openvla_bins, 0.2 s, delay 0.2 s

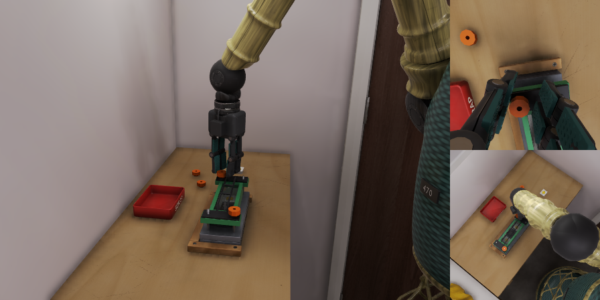R 3 41 1015, -1 94 34, 82 20 -53, 32. Camera 1364, 1 -94 -34

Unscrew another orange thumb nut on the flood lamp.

121 128 128 129 43 98 50
